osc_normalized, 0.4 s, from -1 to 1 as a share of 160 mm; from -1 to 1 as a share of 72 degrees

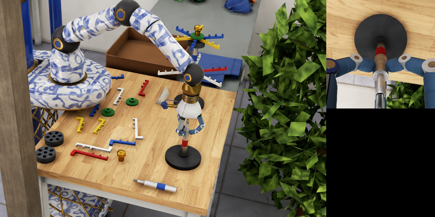R 613 -168 123, 0 0 -100, 30 95 0, 19, tips 0 -17 133, 15 8 133, -16 9 133. Base. Camera 830 -1543 1132, -18 82 -55, 96 27 7

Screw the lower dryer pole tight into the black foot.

[-0.004, -0.002, -0.011, 0.000, 0.000, -0.290, 0.98, 0.000, 0.063, -0.045, -0.088, -0.046, -0.069, 0.081, -0.050, -0.064, 0.000, 0.000, 0.000]
